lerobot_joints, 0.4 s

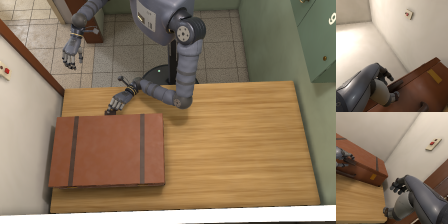R joints -8 40 -4 132 40 -49 6, 464 -200 213, 36 23 -90, 82 39 42, 50, tips 15 14 124, 21 79 125, 4 79 125, -13 80 121, -28 82 109. L joints 31 25 -92 92 -71 -96 110, 506 95 131, 91 18 -38, -37 -7 -93, 19, tips 15 -23 124, 15 -71 125, 7 -43 72, -10 -41 63, -22 -40 57. Torso joints 798. Base. Camera 619 666 1402, -24 -26 -94, -71 71 -2
{"right_j1.pos": -7.7, "right_j2.pos": 40.0, "right_j3.pos": -4.3, "right_j4.pos": 131.7, "right_j5.pos": 39.7, "right_j6.pos": -49.5, "right_j7.pos": 5.9, "right_grip.pos": 52, "right_thumb_x.pos": 15.2, "right_thumb_y.pos": 14.0, "right_thumb_z.pos": 124.4, "right_index_x.pos": 20.9, "right_index_y.pos": 79.2, "right_index_z.pos": 125.1, "right_middle_x.pos": 4.1, "right_middle_y.pos": 79.2, "right_middle_z.pos": 125.2, "right_ring_x.pos": -12.7, "right_ring_y.pos": 79.6, "right_ring_z.pos": 121.3, "right_little_x.pos": -27.6, "right_little_y.pos": 81.9, "right_little_z.pos": 109.4, "left_j1.pos": 31.0, "left_j2.pos": 24.8, "left_j3.pos": -92.5, "left_j4.pos": 92.0, "left_j5.pos": -71.3, "left_j6.pos": -96.2, "left_j7.pos": 109.7, "left_grip.pos": 20, "left_thumb_x.pos": 14.9, "left_thumb_y.pos": -22.9, "left_thumb_z.pos": 124.1, "left_index_x.pos": 15.1, "left_index_y.pos": -71.0, "left_index_z.pos": 125.5, "left_middle_x.pos": 6.6, "left_middle_y.pos": -43.5, "left_middle_z.pos": 72.5, "left_ring_x.pos": -9.8, "left_ring_y.pos": -40.6, "left_ring_z.pos": 62.6, "left_little_x.pos": -21.9, "left_little_y.pos": -40.1, "left_little_z.pos": 57.2, "t1.pos": 797.7, "forward.pos": 0.0, "left.pos": 0.0, "turn_left.pos": 0.0}

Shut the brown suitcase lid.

{"right_j1.pos": -7.8, "right_j2.pos": 40.0, "right_j3.pos": -4.3, "right_j4.pos": 131.7, "right_j5.pos": 39.7, "right_j6.pos": -49.5, "right_j7.pos": 5.9, "right_grip.pos": 52, "right_thumb_x.pos": 15.2, "right_thumb_y.pos": 14.1, "right_thumb_z.pos": 124.4, "right_index_x.pos": 21.0, "right_index_y.pos": 79.4, "right_index_z.pos": 124.8, "right_middle_x.pos": 4.1, "right_middle_y.pos": 79.1, "right_middle_z.pos": 125.1, "right_ring_x.pos": -12.8, "right_ring_y.pos": 79.7, "right_ring_z.pos": 121.3, "right_little_x.pos": -27.5, "right_little_y.pos": 82.1, "right_little_z.pos": 109.4, "left_j1.pos": 30.8, "left_j2.pos": 24.8, "left_j3.pos": -92.5, "left_j4.pos": 92.5, "left_j5.pos": -71.6, "left_j6.pos": -96.5, "left_j7.pos": 109.3, "left_grip.pos": 34, "left_thumb_x.pos": 14.9, "left_thumb_y.pos": -9.9, "left_thumb_z.pos": 124.1, "left_index_x.pos": 15.1, "left_index_y.pos": -83.5, "left_index_z.pos": 125.5, "left_middle_x.pos": 6.6, "left_middle_y.pos": -43.5, "left_middle_z.pos": 74.5, "left_ring_x.pos": -9.8, "left_ring_y.pos": -40.6, "left_ring_z.pos": 65.5, "left_little_x.pos": -21.8, "left_little_y.pos": -39.8, "left_little_z.pos": 58.8, "t1.pos": 797.7, "forward.pos": 0.0, "left.pos": 0.0, "turn_left.pos": 0.0}
